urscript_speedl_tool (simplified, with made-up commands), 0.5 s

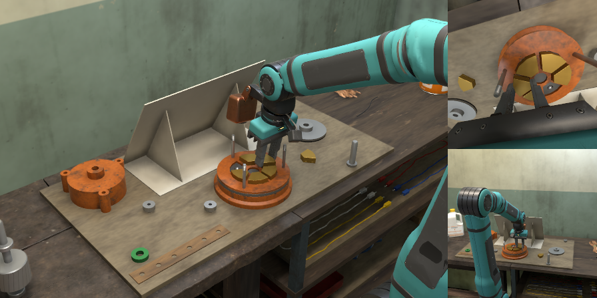R 103 765 1153, -11 98 14, -77 0 -64, 32. Camera 841, 0 54 84, 100 0 0

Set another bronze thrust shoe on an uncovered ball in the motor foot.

speedl(in_tool([0.000, 0.001, 0.005, 0.00, 0.00, 0.00]), a=5)
rq_move(254)
